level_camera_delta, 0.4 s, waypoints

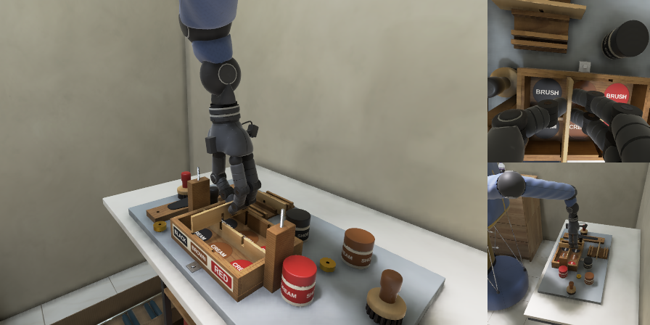R -12 268 542, 12 99 0, 66 -8 -75, 0, tips 0 -12 176, 15 11 178, -15 10 179. Base. Camera 376, 1 31 95, 100 -3 0

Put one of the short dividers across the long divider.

R500503500t500519491i500484493m500483492 B499500500
